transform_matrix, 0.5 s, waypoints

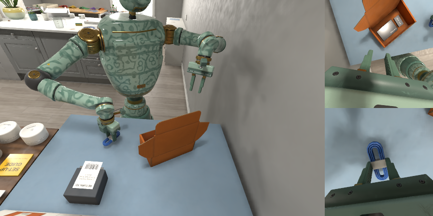R 389 -276 44, 0 0 -100, 88 47 0, 35. L 508 135 306, 19 -24 -95, -83 -56 -2, 32. Base. Camera 975 -329 690, -67 41 -63, 48 87 5
right matrix: -0.473 0.881 -0.002 0.389 0.881 0.473 -0.003 -0.276 -0.002 -0.003 -1.000 0.044; gripper: 0.035
left matrix: 0.530 -0.825 0.194 0.508 -0.789 -0.564 -0.245 0.135 0.311 -0.023 -0.950 0.306; gripper: 0.032
base: 0.000 0.000 0.000

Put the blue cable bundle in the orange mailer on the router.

right matrix: -0.388 0.922 -0.002 0.416 0.922 0.388 -0.001 -0.227 0.000 -0.002 -1.000 0.116; gripper: 0.025
left matrix: 0.530 -0.825 0.194 0.508 -0.788 -0.564 -0.245 0.135 0.312 -0.023 -0.950 0.306
